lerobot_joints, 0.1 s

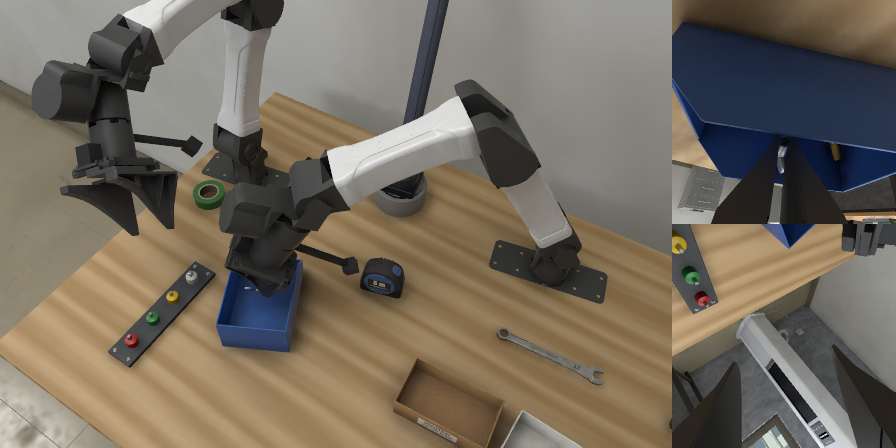R joints -13 -18 114 44 55 5, 366 -268 205, 65 44 -62, -11 86 50, 75. L joints 57 32 80 39 84 -14, 321 -117 57, 17 -46 -87, 95 31 2, 8. Camera 734 183 841, -58 -25 -78, -39 92 0
{"right_j1.pos": -13.4, "right_j2.pos": -18.2, "right_j3.pos": 113.5, "right_j4.pos": 44.1, "right_j5.pos": 54.5, "right_j6.pos": 5.3, "right_grip.pos": 99, "left_j1.pos": 57.0, "left_j2.pos": 32.4, "left_j3.pos": 79.6, "left_j4.pos": 39.2, "left_j5.pos": 83.9, "left_j6.pos": -13.6, "left_grip.pos": 11}

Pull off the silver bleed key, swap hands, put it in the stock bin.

{"right_j1.pos": -13.4, "right_j2.pos": -18.2, "right_j3.pos": 113.5, "right_j4.pos": 44.1, "right_j5.pos": 54.5, "right_j6.pos": 5.3, "right_grip.pos": 99, "left_j1.pos": 57.1, "left_j2.pos": 34.3, "left_j3.pos": 80.8, "left_j4.pos": 36.0, "left_j5.pos": 83.9, "left_j6.pos": -13.6, "left_grip.pos": 0}
